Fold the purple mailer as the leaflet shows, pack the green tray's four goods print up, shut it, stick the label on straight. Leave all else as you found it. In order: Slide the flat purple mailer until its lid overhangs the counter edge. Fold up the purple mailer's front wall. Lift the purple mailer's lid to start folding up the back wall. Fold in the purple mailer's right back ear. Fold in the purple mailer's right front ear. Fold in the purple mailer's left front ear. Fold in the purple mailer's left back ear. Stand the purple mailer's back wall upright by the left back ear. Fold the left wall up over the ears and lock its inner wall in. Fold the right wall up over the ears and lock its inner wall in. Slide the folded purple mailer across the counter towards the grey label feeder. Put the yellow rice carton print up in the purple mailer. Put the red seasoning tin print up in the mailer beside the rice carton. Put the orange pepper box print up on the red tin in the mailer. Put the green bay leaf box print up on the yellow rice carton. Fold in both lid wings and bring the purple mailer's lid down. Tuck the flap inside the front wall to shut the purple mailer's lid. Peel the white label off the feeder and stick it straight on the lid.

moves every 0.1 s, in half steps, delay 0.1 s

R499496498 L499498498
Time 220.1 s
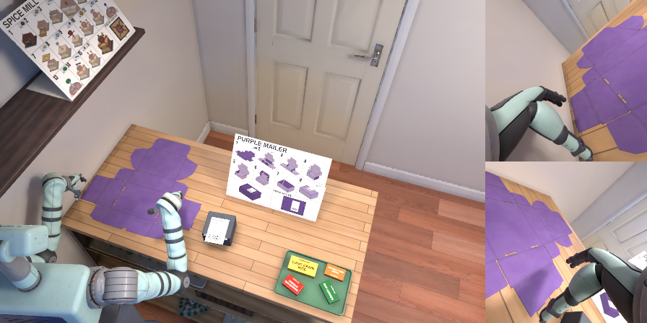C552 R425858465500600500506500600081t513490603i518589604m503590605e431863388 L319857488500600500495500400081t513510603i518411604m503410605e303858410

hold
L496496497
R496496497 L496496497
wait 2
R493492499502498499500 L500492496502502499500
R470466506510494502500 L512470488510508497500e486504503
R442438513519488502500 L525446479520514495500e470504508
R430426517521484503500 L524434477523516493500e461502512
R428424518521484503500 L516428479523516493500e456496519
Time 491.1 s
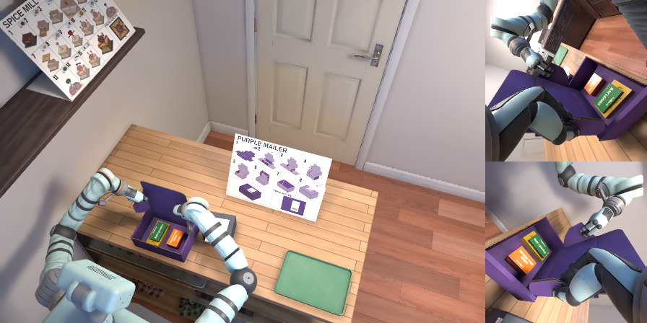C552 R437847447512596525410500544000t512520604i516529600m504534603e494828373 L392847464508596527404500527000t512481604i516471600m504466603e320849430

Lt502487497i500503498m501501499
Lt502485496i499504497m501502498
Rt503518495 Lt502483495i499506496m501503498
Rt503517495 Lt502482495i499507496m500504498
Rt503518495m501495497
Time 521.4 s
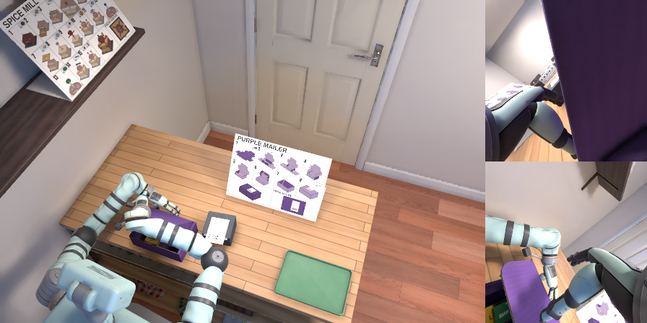C552 R401829446498597524491476597081t512490603i519596601m503599603e471815386 L411877471525597491409526532081t513509603i518410604m503410606e336857430

Ri501512492m500510496
Rm500508496 Lt500499500
hold
Rm500502499
Lt501499499
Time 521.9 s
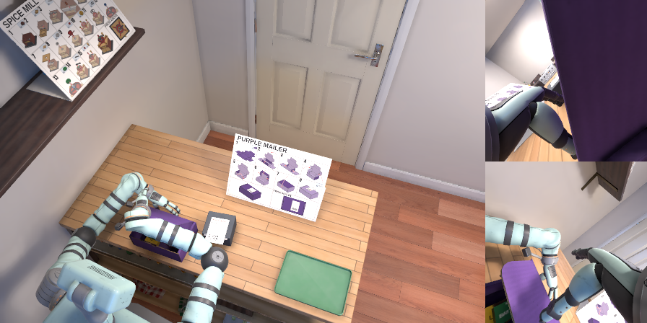C552 R401829446498597524491476597081t512489603i521611592m503617596e471815386 L411877471525597491409526532081t513507603i518410604m503410606e336857430

Lt501499500
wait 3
R488514466497502499500
R473532437493502499500
R467540429493502499500 L500496496502502499500
R470542435493502499500 L498496496
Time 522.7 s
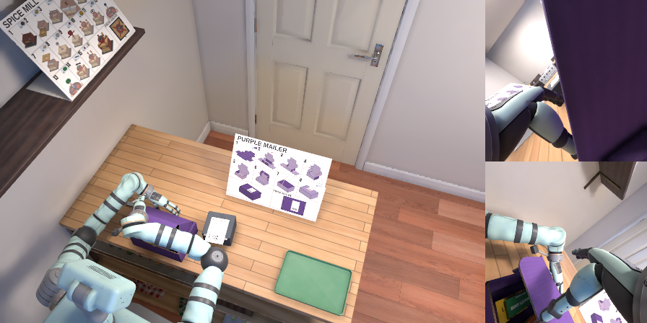C552 R399833439498598522491478597081t512489603i521611592m503618596e470816386 L411877471525597491409526532081t514506603i518410604m503410606e336857430

R480544450494502501500
R489550468496502500500
R495552485 Li500501500
R500550496 L499496498t500501500
R502550499i500502498m500499501 Lt499504500
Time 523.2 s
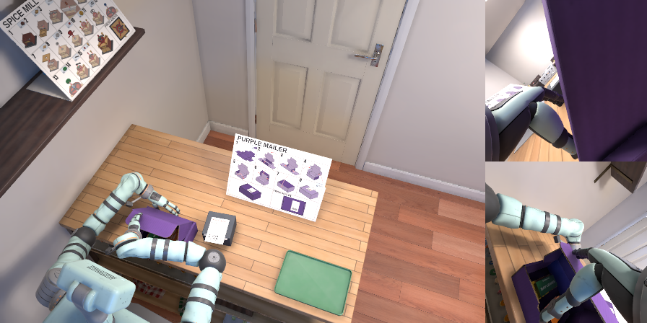C552 R393847428499598518493482598081t512489603i521611591m503618595e468821386 L411877471525596491409526533081t514506603i518411604m503410606e336857430

R502550499i501506494m500497501 Lt499504500i500499500
R504546503503500501500i501507493m500499500
R505538506510500502500i501507493 Lt500501500
R509526509525500501500i501506493m500501500 L499496498501502502500
R512516512537500502500i500502498m500500501
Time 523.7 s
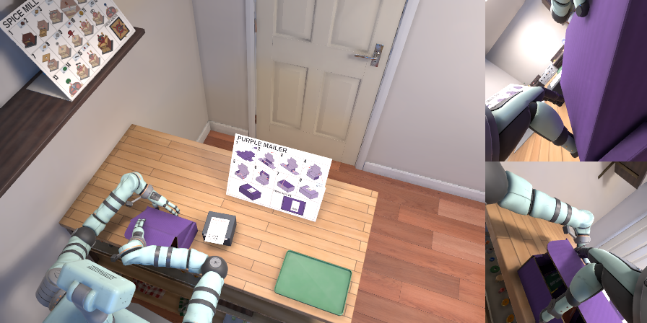C552 R394860429498598522493478597081t512489603i521618585m503618595e470831384 L411877471525596491409526533081t513510603i518410604m503410606e336857430

R512508516532500502500i500495505 L500496496500500500500
R512504521521500501500t495501500i499492508
R515500526514500502500t491502499i499488510
R518500531510500502500t490504499i498483512 L499498498500502500500
R518502536t492506499i497482512
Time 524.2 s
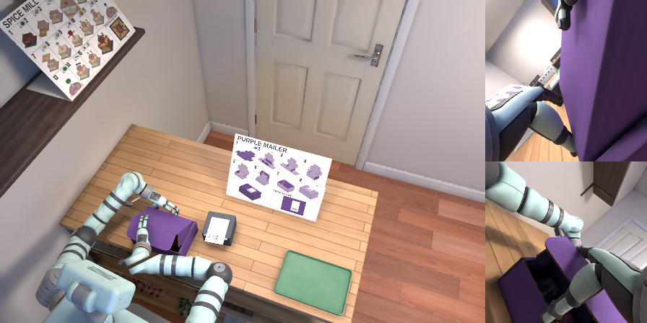C552 R397862435497589546494454589081t509488602i522615587m503618596e474836382 L410877471524597491409526533081t512510603i516411604m503410606e336857430

R517504539497500499500t498510502i498487510 Li503500500
R519510542492500497500i500493507 Lt503501500
R519516542486498498500i502493507m500499500e506476504 Li507500500
R516520532 Lt507501500
Rt498509504i500487513m500497502 L497498495t508501500i510499500m502500499
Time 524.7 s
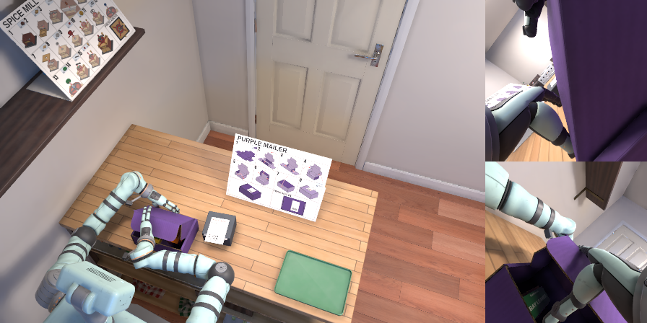C552 R399858443496586552494448585081t507487600i521622580m504619594e475833382 L410877472524597491409526533081t507510603i511412604m502410606e337856430

R509528518483500497500t497510503m499496504 L497498495t509501500i511498500
Rm499494505 Lt509502500i512498501
R507528514t498507501m498493506
Rm498492507 Lt509503499i513498499m501500500
Rm498491507
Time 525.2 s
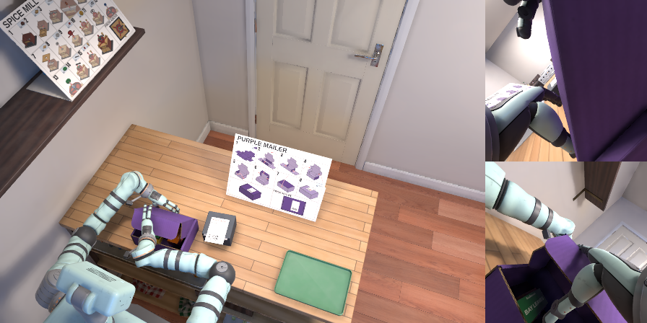C552 R400858444496585553494447585081t508487601i523622579m504618595e476833382 L411877472524597490409526533081t511510603i512412604m503410605e338856430

Li513498499
Lt508503499i514498500
Lt508503499i514500500
Li514502501
Lt508502499i514504501
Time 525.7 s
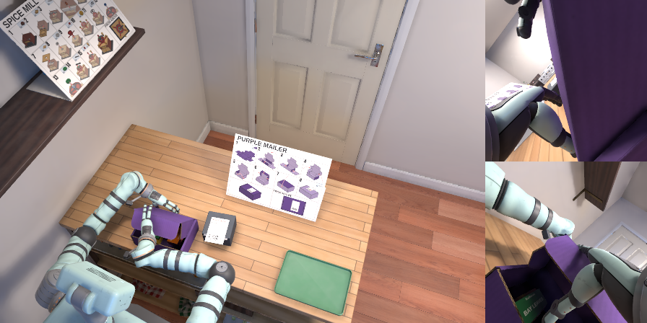C552 R400858444496585553494447585081t508487601i522622580m502618595e476833382 L411877472524597490409526532081t514511603i514413604m503410605e338856430

Li514505502
Li514507502
Li514508502
Lt506501499i514509502
Lt504500500i514510502
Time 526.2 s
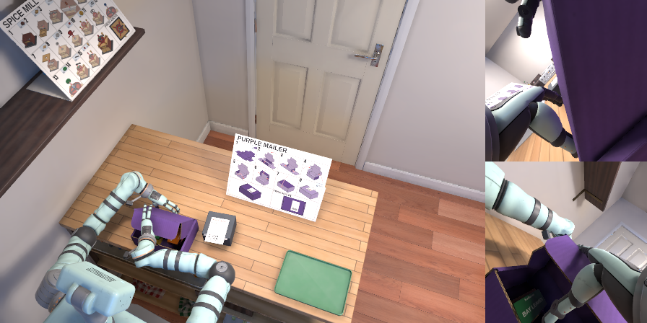C552 R400858444496585553494447584081t508487601i522622580m502618595e476833382 L411877472524597491409526532081t516512602i516414605m504410605e337856430

Lt503500500i514510502
Lt501499500i514511502
hold
R505530506 Lt502498500i513512502
R504528494479498499500 Lt500498500
R501522484481496498500 Lt499498500i513512502
R500516478483496497500 Lt501499501
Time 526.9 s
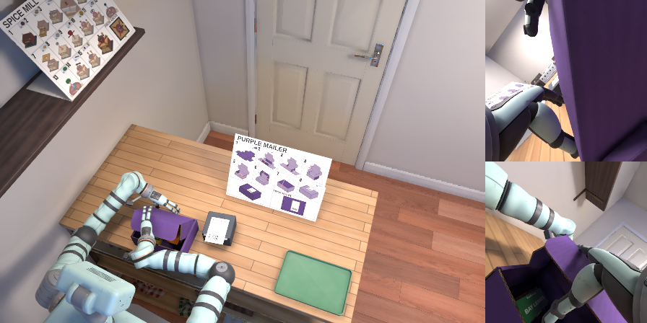C552 R400858442496585552494448585081t508487601i522622580m502617596e476833382 L411877472524597491409526531081t515512602i517415605m504410605e337856430

R500510473483494497500 Lt499500501
R498506470482494500500m503503497e506488499 Lt498500501
R494506470479496499500m505507493 Lt499500500i508511501
R490506471476496496500m506508491 Li506508500
R489508474476498496500t499509503i500490510m502504496 Lt499500500i504505500
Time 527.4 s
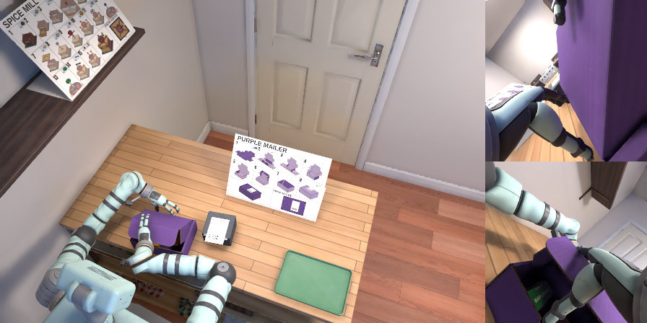C552 R398859435495589546491454588081t507487601i521618584m503615598e476833381 L410877472525596491409526532081t514510603i525421607m504410605e336857430

R490510476479498497500m499499501 Li502502500
R490512476479498497500i502490509m497497504 Li501501500
R489512478479498497500 Li499500500
R493510486485496496500 Li498499500
Li497499500
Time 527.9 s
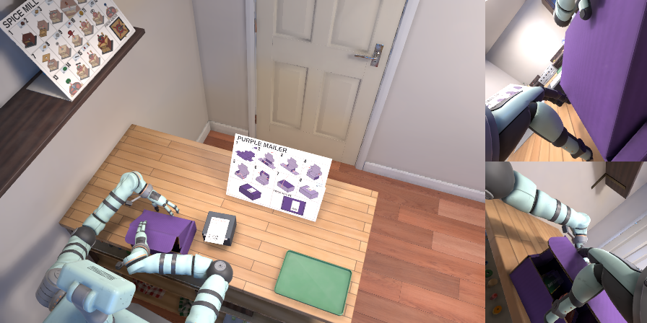C552 R395862427497596529491471595081t507490602i520615588m504618595e473833382 L410877471524597491409526534080t513510603i526425607m504410605e336857430

Li497498500
Li498498500
R499500498496498500500 Li498497500
Li498496499
Li498496499
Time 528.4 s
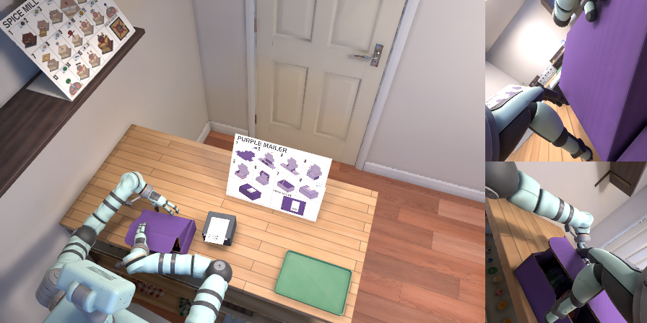C552 R395863427497596528490472596081t507491602i520614589m504618595e473833382 L410877471524597491410526534081t513510603i521423607m504410605e337857430

Li497497499
Li497497499
hold
Rt499495498i500501500 Li500493499
Rt499491496 Li501493499
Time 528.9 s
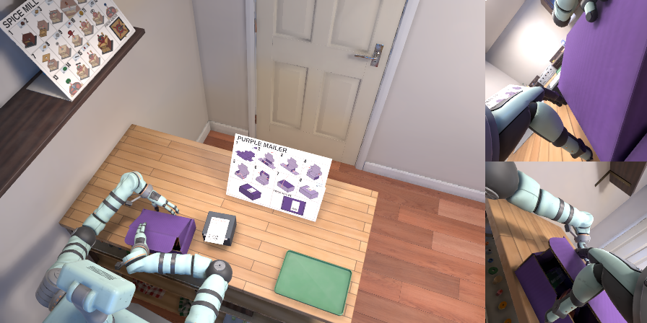C552 R395863427497596527490473596081t506492603i520614589m504618595e473833382 L410877471524597491410526534081t513510603i517419606m504410605e336857430

Rt498488494 Li501494499
Rt498490495
Rt498496498
Rt497505502
Rt500508504
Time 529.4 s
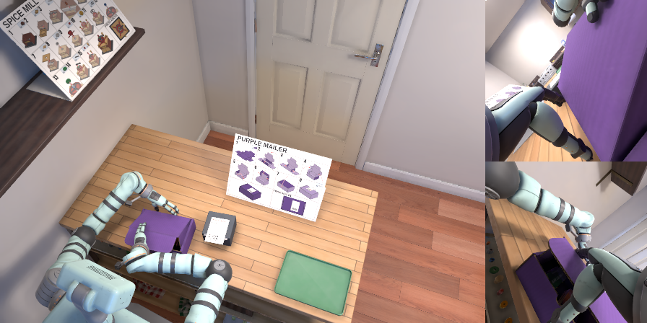C552 R395863427497596526489473596081t504480597i519614588m504618595e473833383 L410877471524597491410526534081t513510603i518412605m504410605e336857430

Rt502507503
Rt504507503
Rt505508503 Li500498499
R501500497t504506502
Rt501505502
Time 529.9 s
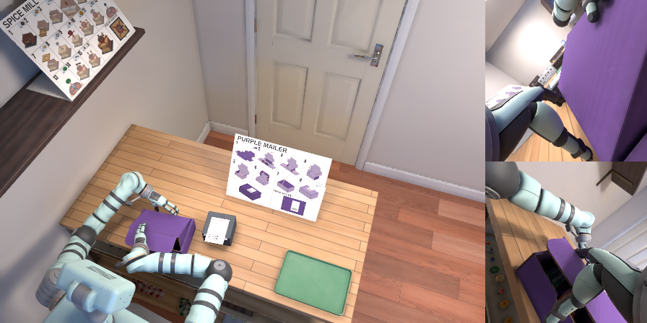C552 R395863426497596526489474596081t507488601i519614588m504618595e473833383 L410877471524597491410526534081t513510603i518412605m504410605e336857430

Rt497502501m500499501
R501498497t493498499
R500500496499498498500
R499504489497494499500t497495497 Li500498499
R497506484497492499500t500496498
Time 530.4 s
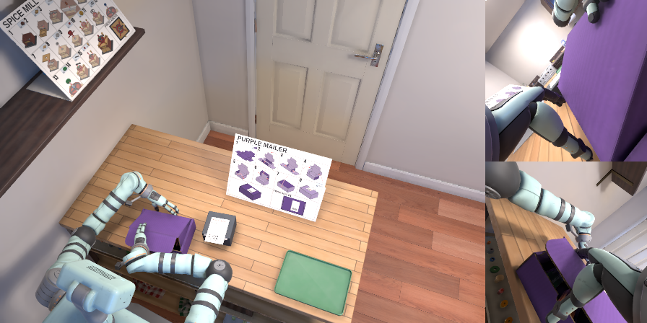C552 R395863426497596526489474596081t503490602i519615588m504618596e473833383 L410877471524597491410526534081t513510603i517413605m504410605e336857430

R497504484497492499500t501498499m500498500
R497502486498494501500t500501500
Rt500501501m500497501
R500500496m501497502
Rt500501501
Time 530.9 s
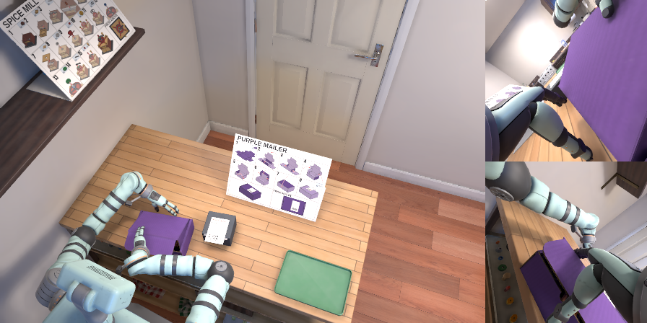C552 R394865424496597525484475595081t503488600i519614589m503617595e474834382 L410877471524597491410526534081t513510603i517414605m504410605e336857430

R501496497500500500500m502498503
hold
Rm501497504
Rm501499502
Rm500499501
Rm500499500
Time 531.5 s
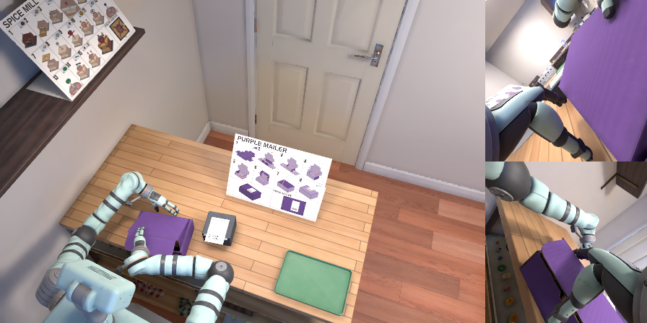C552 R394864424496597525484475595081t503489601i520613589m504617597e474834382 L410877471524597491410526534081t513510603i517414605m504410605e336857430

Rm499501497
Rm499503495
hold
Rm500500499
Rm500498502
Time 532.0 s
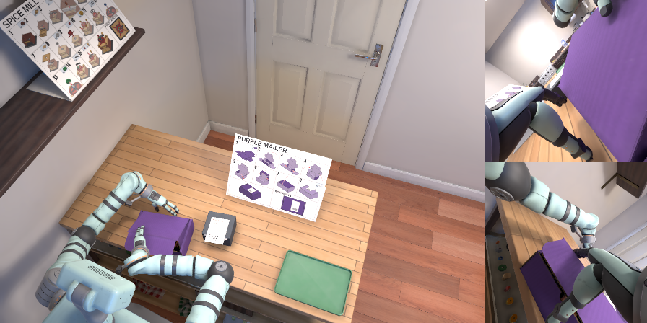C552 R394865424496597525484475595081t503489601i520613589m503619593e474834382 L410877471524597491410526534081t513510603i517414605m504410605e336857430

hold
Rm500499502
hold
hold
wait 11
R501500497495496498500 L491496500500492500500
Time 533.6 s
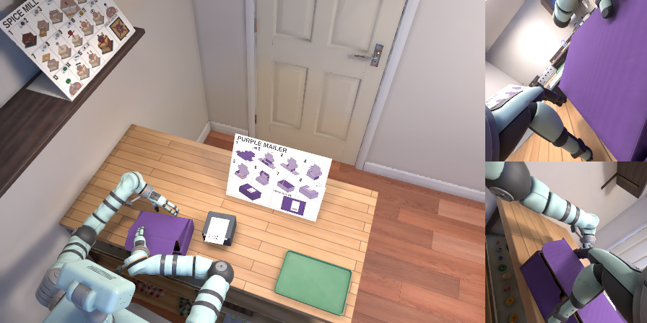C552 R394865424496597525484475595081t503489601i520613589m503618595e474834382 L410877471524597491410526534081t513510603i517413605m504410605e336857430

R503504496490494498500 L480498501500482500500
R503504496487494497500m501499501 L477498503500480500500
R502504499486494498500t502499500m502498502 L478498504500482500500
R502504499t504499499m502497503 L487498502500490500500
R502502499497498499500t505499499m502496504
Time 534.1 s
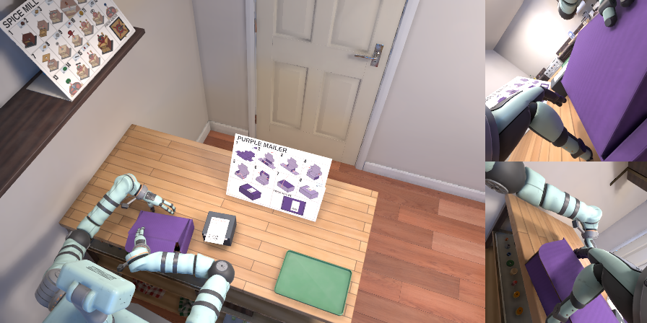C552 R395866423496599516479483596081t504488601i520614589m503619594e475832382 L405877473525597494406526521081t513510603i517413605m504410605e330859427

Rt505501500m502495505 L501496497
Rt499501500m501494504
Rt496501500
Rt495501500m499499499
Rt496501500m498501497
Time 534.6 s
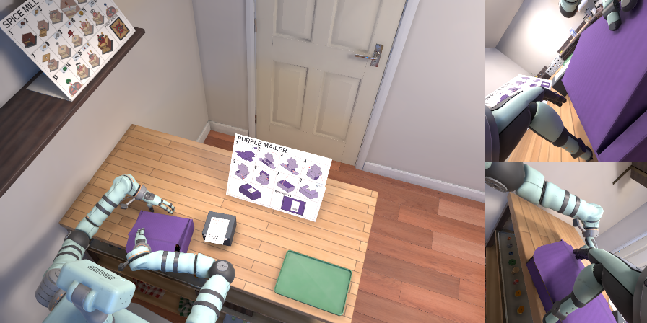C552 R395866424497599515478484596081t507488600i520613589m505616597e475832382 L405878473525597494406526520081t513510603i517412605m504410605e330859427

Rt487499498m498502496
Rt488506500
Rt489509500m499502499
Rt489515499m501500501
Rm501499503
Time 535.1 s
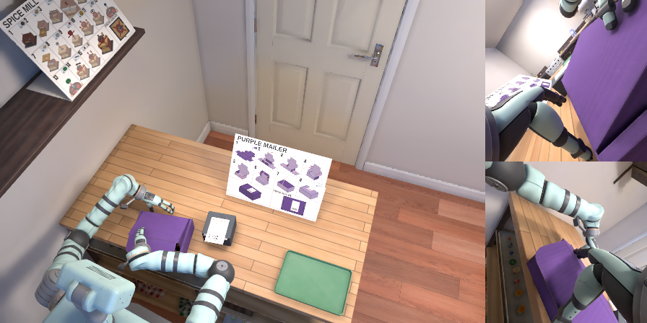C552 R395866424497599515478485596081t495489600i520614589m502618593e475832382 L405878473525597494406526521081t513510603i517412605m504410605e330859427

Rt495510500i501499501m502497504
Rt500507502i501497503m503494507
Ri500497503m504491508
Rm504488508
hold
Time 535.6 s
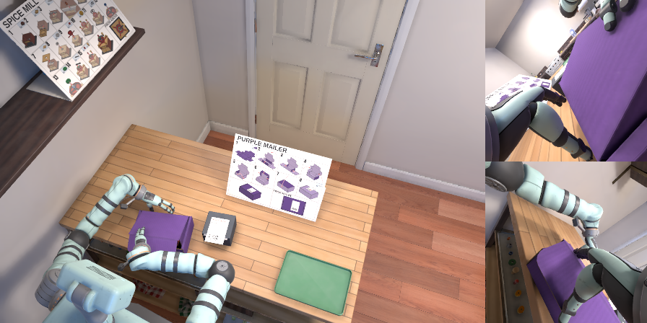C552 R395866424496599516479484596081t489498599i520613589m503619596e475832382 L405877473525597494406526521081t513510603i517412605m504410605e330859427

Rm498505494
Rm496507492
Rm494507492
Rm498503497
Rm501499502
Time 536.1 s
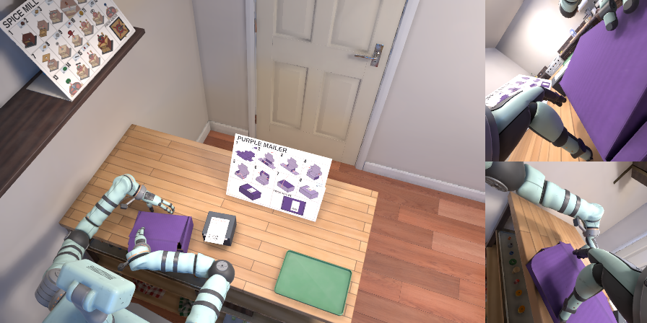C552 R395866424497599515478485596081t489502600i519612591m502619593e475832382 L405878473525597494406526521081t513510603i517412605m504410605e330859427

hold
Rt499501500m502497503
Rt496505500
Rt499498500i501500500
Rt514477497
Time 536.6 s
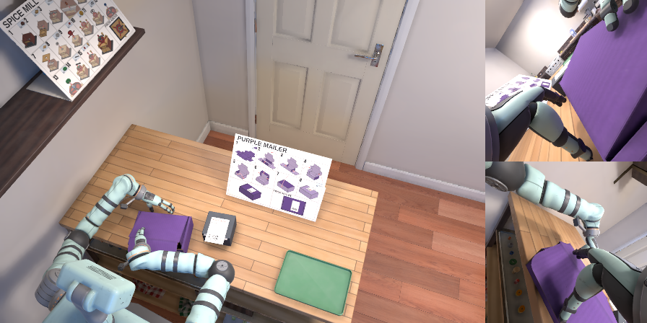C552 R395866424497599515478485596081t488502600i519612591m503618595e475832382 L405878473525597494406526521081t513510603i517412605m504410605e330859427

Rt516483501
Rt517494503
Rt517502504i501500500
Rt517502502i502502497
Rt511501501i502505495
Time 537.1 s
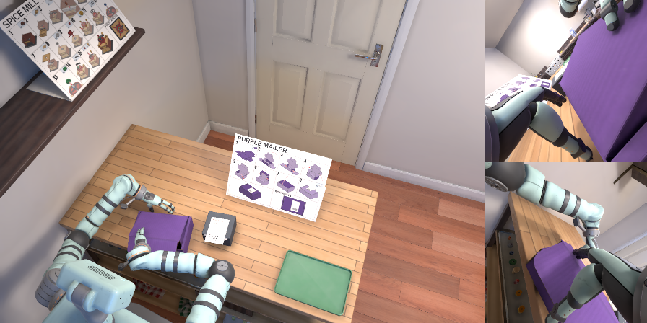C552 R395866424497599515478485596081t506490603i520612591m503617595e475832382 L405878473525597494406526521081t513510603i517412605m504410605e330859427

hold
Rt500501500i500501499
Ri499498502m501500501
Ri499497502
hold
Ri499499501m501499502
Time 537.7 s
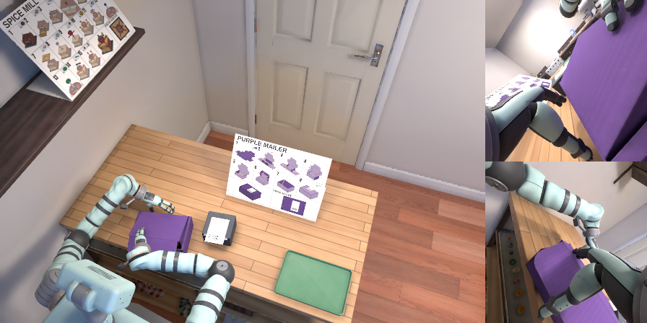C552 R395866424497599515478485596081t516491603i521612590m504618595e475832382 L405878473525597494406526521081t513510603i517412605m504410605e330859427

Ri499499501
Rm500498501
Rm499498500
Rm499501497
Ri501499501m499501497
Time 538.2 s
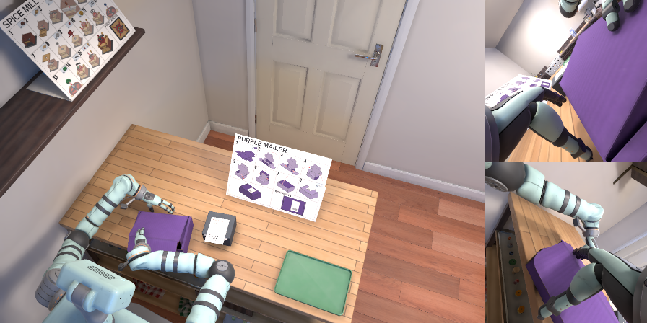C552 R395866424497599515478485596081t516491604i520612591m504617596e475832382 L405878473525597494406526521081t513510603i517412605m504410605e330859427

Rm499500498
Rm500500501
hold
Ri501498501
Ri500498501
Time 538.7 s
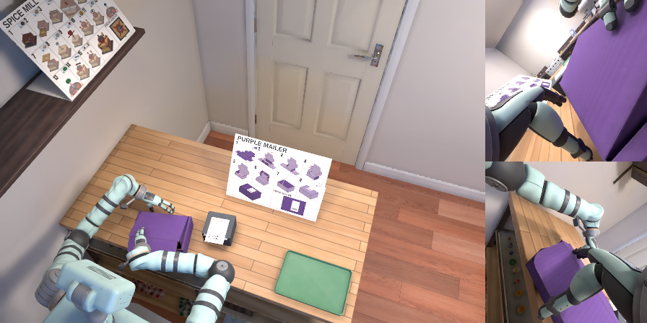C552 R395866424497599515478485596081t516491604i521612591m503618594e475832382 L405878473525597494406526521081t513510603i517412605m504410605e330859427

Ri500498501
hold
Ri499499502
hold
Ri499497503
Ri499498502
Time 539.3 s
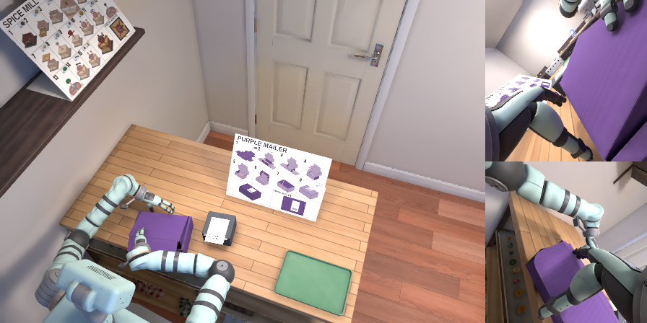C552 R395866424497599515478485596081t516491604i520612591m503618595e475832382 L405878473525597494406526521081t513510603i517412605m504410605e330859427

Ri500498502
hold
Ri501499500
Ri502502497
Ri503506494
Ri502507493
Ri502507493
Ri499501499m501499501
Ri498497503m501498501
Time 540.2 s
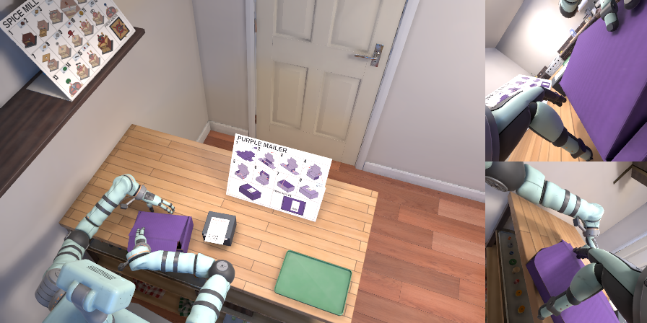C552 R395866424497599515478485596081t516491604i523616587m503618595e475832382 L405878473525597494406526521081t513510603i517412605m504410605e330859427

Ri498495505m501497502
Rm501497502
R503500496503498501500 L497496499500496500500
R505504497508494503500m501497502 L495496503500492500500
R508506498513492503500i500501498 L491498504500492500500
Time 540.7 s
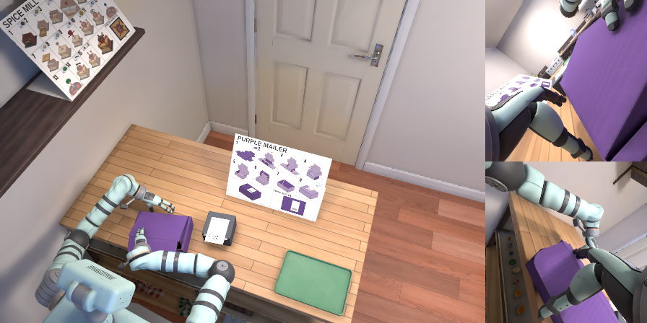C552 R395866424496599516477484596081t516491603i521612590m504617596e476833382 L405878473525597495405526519081t513510603i517412605m504410605e329859427

R509506500513490505500i500504496m501498502 L491498504500492500500
R508504503513492503500i500506493m500499501 L493496504500492500500
R506500508510496502500i500507493 L497496499
R506496513513500505500i500501499m498501500
R505490515519500506500t504499500i500496503m499501499
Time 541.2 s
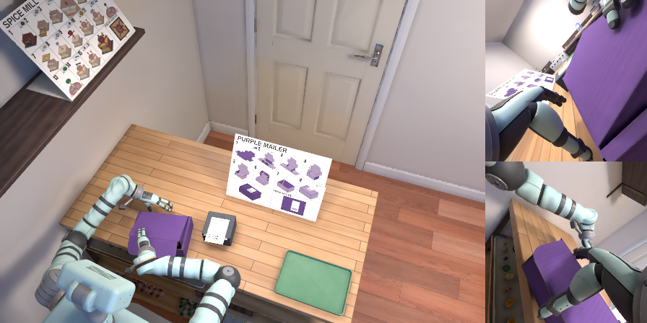C552 R396868425492596526472473592081t517491603i521615588m505616597e480837378 L403878475526597496404526513081t513510603i517412605m504410605e327860426

R506486517524500508500t504500500i500495505
R506486517524500508500t504501500
R504486518521500507500t504500499
R506486521518500505500t504500500i500499501
R507486523513500503500
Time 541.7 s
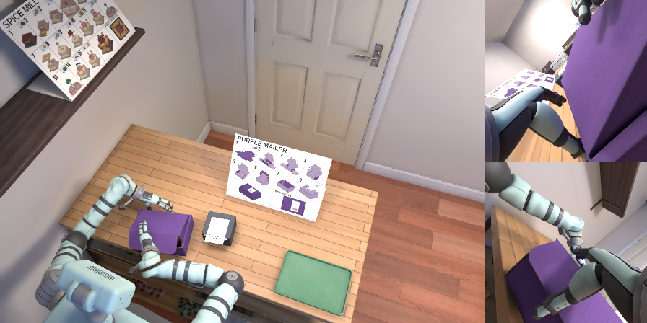C552 R398865431486588545474453584081t522489602i521613590m503617596e483842375 L403878474526597496404526513081t513510603i517412605m504410605e327860426

R507486523t502501501
R508488525t504502500e503480505
R507492528497500499500t502502500e500474509
R505496529493500499500t500502500 Li501498499
R503496530493500499500
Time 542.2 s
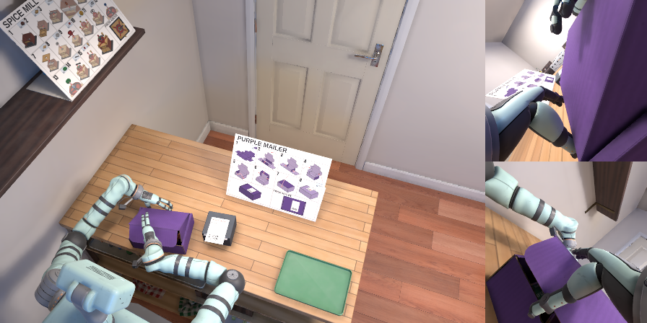C552 R399862439485586549475449582081t529487601i521612591m503617596e484838376 L403878475526597496404526513081t512510603i517412605m504410605e327860426

R504496531495500498500
R504496531495500498500 Lt501501500i502497499
R504496522
hold
R500498500500500500500 Li501497499
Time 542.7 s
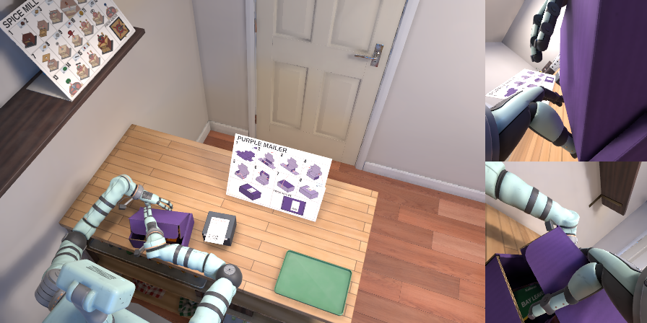C552 R400862447486589543474454585081t528486601i521612591m503617596e482833379 L403878475526597496404526513081t513511603i518412605m504410605e327860426

R501498497 Lt501499500
Li501497499
Rt502500501i500499501m500498502
Rt504493498i498486510m500485508
Rt506494497m500480510 Li501499500
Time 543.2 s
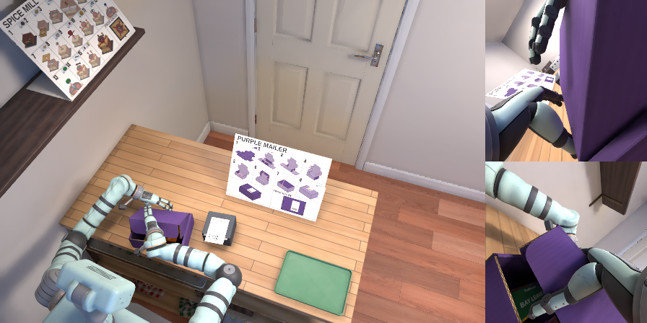C552 R400862448486589543474455585081t528486601i521612591m503617596e481833379 L403878475526597496404526513081t513510603i518410604m504410605e327860426

Rt502504501i498486509m500483507 Li501500500
Rt497515506i498486507m500488503
Rt492524508i499489505m500491501 Lt500500499
Rt492524507m500492500 Li501500500
Ri500496501 Lt500499499
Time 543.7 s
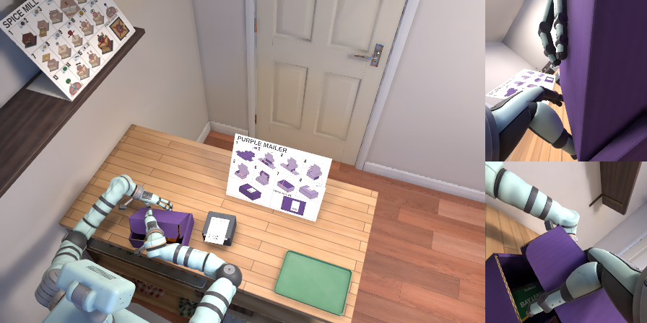C552 R400862447486589543474455585081t531487601i518591603m503595606e481833379 L403878475526597496404526513081t513510603i518410604m504410605e327860426

Ri500494502 Lt500500501
Ri500492502m500499500 Li501500500
Ri500491503m500499500 Li501501500
Ri500490503 Lt501500500
hold
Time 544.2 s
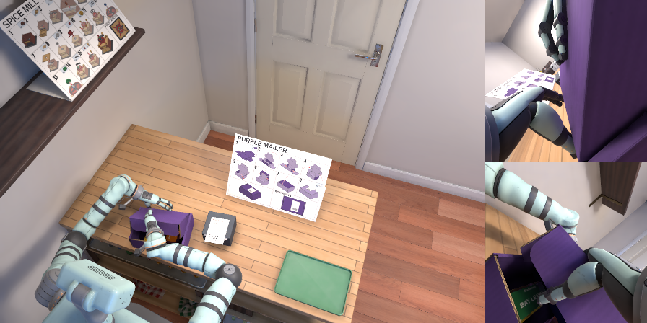C552 R400862448486589544474454585073t525502606i518588605m504588605e481833379 L403878475526597496404526513081t512511603i518410604m504410605e327860426

hold
hold
Li500499500
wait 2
R500506496495500498500 Li500501500
R498512496489502496500
